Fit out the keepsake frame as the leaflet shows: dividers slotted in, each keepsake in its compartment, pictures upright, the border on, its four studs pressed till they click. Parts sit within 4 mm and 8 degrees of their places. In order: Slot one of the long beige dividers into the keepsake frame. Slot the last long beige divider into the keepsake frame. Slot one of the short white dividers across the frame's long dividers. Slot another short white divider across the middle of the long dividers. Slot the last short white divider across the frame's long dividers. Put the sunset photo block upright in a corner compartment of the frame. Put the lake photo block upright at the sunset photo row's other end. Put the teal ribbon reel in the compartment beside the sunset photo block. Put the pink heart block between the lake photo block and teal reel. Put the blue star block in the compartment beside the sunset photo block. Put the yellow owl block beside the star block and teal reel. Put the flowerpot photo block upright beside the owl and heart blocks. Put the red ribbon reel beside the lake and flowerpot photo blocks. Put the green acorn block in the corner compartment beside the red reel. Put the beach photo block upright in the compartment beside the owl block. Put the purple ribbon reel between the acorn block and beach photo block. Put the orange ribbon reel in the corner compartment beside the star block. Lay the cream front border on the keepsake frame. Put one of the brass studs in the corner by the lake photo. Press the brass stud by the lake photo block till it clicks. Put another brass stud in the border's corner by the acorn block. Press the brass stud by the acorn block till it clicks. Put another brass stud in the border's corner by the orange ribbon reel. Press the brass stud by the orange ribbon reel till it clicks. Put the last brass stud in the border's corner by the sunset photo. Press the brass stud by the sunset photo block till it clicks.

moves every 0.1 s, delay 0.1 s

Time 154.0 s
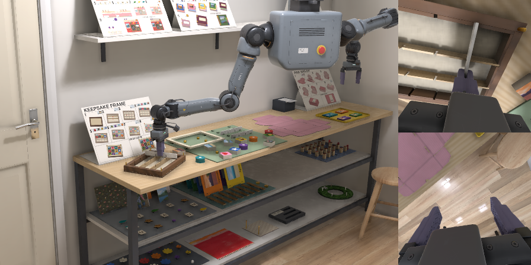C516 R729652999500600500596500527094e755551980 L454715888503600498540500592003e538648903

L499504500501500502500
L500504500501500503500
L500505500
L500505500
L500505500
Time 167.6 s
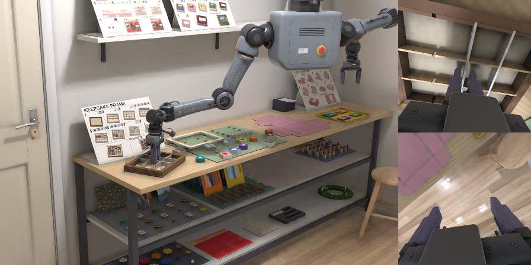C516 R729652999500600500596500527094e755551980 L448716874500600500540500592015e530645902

L514472514500506500500
L524484525500512500500
L534495537500517499500
L540500545500520499500
L543501548501522500500
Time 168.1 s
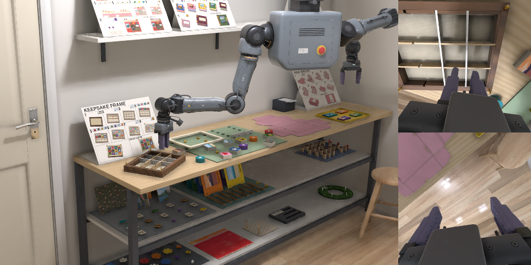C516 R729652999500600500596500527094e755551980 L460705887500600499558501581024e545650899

L544501548501523500500
L544501548500522499500
L543501548500522499500
L543501548501522500500e532497489
L543500548501522500500e528496486
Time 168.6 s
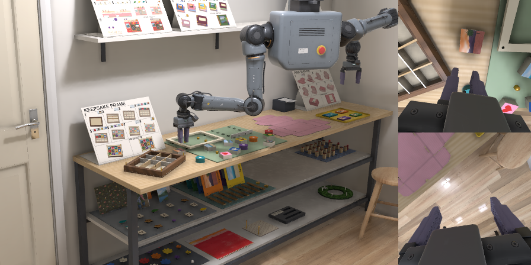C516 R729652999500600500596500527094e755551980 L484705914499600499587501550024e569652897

L543500547500522499500
L543501548500522499500
L543501548501522500500
L543500548501522500500
L543500548500523500500
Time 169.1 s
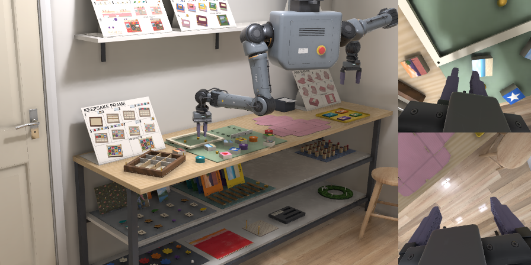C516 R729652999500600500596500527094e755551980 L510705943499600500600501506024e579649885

L542500548500523499500
L542500549501522499500
L543500549501522500500
L543501548500522500500
L542500548500522499500
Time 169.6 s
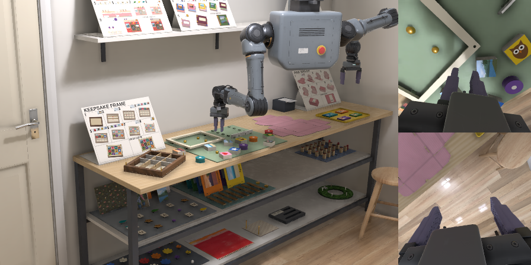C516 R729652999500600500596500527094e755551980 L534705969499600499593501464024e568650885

L542500550501522499500
L542500549501522500500
L539501545500521500500
L535502541500519499500
L527508531501514499500
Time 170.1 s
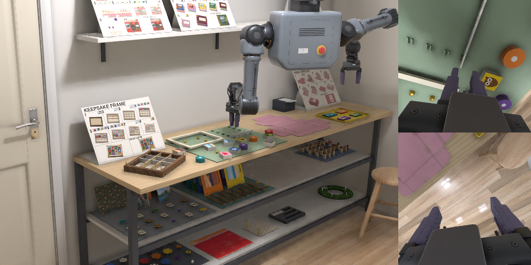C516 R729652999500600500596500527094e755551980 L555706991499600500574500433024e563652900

L516515519501508500500
L507515508500504500500
L501511502
L499506501
hold
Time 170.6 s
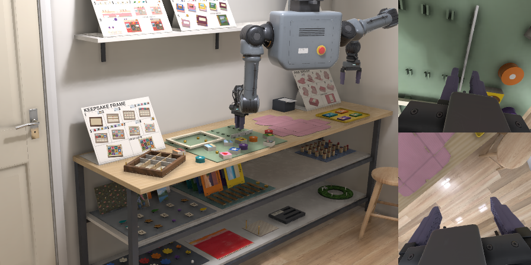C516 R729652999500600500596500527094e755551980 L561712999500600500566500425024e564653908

hold
L500500500
hold
L502502501
L504505504
L508509508
